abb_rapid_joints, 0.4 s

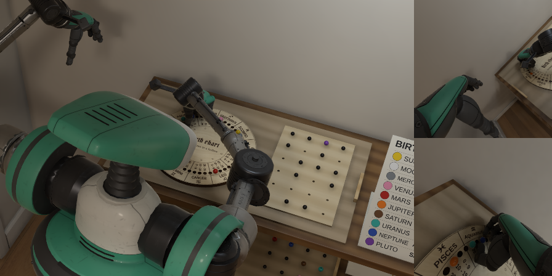R joints 90 -7 -86 57 47 -67 59, 614 166 18, -1 1 -100, 98 21 -1, 11, tips 17 28 107, 18 64 108, 7 44 68, -10 41 60, -22 40 54. L joints 100 93 -53 116 91 -88 23, 431 397 286, 0 1 -100, -100 0 0, 96, tips 15 12 123, 21 -106 124, 4 -106 125, -13 -107 122, -28 -104 102. Torso joints 190. Base. Camera -614 -561 1414, 61 33 -72, 53 -85 5
T_ROB_R: MoveAbsJ [90.0,-7.5,-86.1,56.6,47.5,-66.6,58.9], vmax, fine, tool0;
T_ROB_R: g_MoveTo 11.5;
T_ROB_R: Set_thumb [17.5,27.8,106.6];
T_ROB_R: Set_index [17.6,64.2,108.1];
T_ROB_R: Set_middle [6.7,44.3,67.7];
T_ROB_R: Set_ring [-10.3,41.1,59.9];
T_ROB_R: Set_little [-22.2,40.4,54.5];
T_ROB_L: MoveAbsJ [100.4,93.4,-53.1,116.1,91.3,-88.4,23.1], vmax, fine, tool0;
T_ROB_L: g_MoveTo 96.0;
T_ROB_L: Set_thumb [15.1,12.0,123.1];
T_ROB_L: Set_index [21.1,-105.7,124.2];
T_ROB_L: Set_middle [4.0,-106.2,125.3];
T_ROB_L: Set_ring [-12.5,-106.9,121.6];
T_ROB_L: Set_little [-28.1,-104.4,102.2];
Set_torso [189.7];
Set_base [0.0,0.0,0.0];

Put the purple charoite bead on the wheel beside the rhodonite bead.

T_ROB_R: MoveAbsJ [90.6,-7.4,-85.5,56.9,47.8,-67.3,58.7], vmax, fine, tool0;
T_ROB_R: g_MoveTo 11.6;
T_ROB_R: Set_thumb [17.5,27.6,106.6];
T_ROB_R: Set_index [17.3,65.9,108.1];
T_ROB_R: Set_middle [5.7,43.6,73.8];
T_ROB_R: Set_ring [-10.3,40.1,64.9];
T_ROB_R: Set_little [-21.3,40.3,58.4];
Set_base [0.1,-0.2,0.0];
